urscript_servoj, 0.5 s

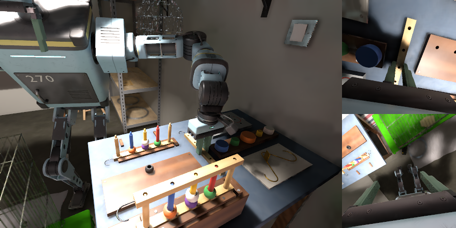R joints 144 1 -66 94 113 -112 101, 362 47 1080, 0 0 -100, 0 -100 0, 110. L joints -18 102 35 94 96 -72 27, 458 548 774, 1 0 -100, 28 -96 0, 17. Torso joints 304. Base. Camera 867 341 1153, -85 19 -48, 18 98 5
servoj([2.5046, 0.0261, -1.1449, 1.6390, 1.9749, -1.9526, 1.7674]) # right
rq_move(0) # right
servoj([-0.3136, 1.7727, 0.6126, 1.6410, 1.6757, -1.2576, 0.4758]) # left
rq_move(214) # left
set_torso([0.304])
set_base([0.000, 0.000, 0.0000])

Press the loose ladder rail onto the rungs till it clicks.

servoj([-0.2654, 1.7614, 0.6229, 1.6502, 1.6756, -1.3156, 0.4813]) # left
rq_move(255) # left
